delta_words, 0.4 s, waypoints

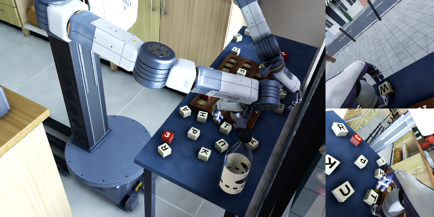R 234 784 756, 13 98 17, -79 0 61, 38, tips 15 20 124, 24 73 125, 6 73 125, -10 40 66, -21 39 60. L 445 790 857, 0 100 0, -91 0 42, 38, tips 15 -20 124, 24 -73 126, 7 -74 125, -10 -40 66, -21 -39 60. Base. Camera 1588, 2 69 72, 100 -3 0

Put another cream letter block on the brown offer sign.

R right 0 close 1t500501500i500500500m500500500r500500499l500500500 L down 17 away 1 open 1t500500500i500500500m500499500r500500500l500500500 B500500500
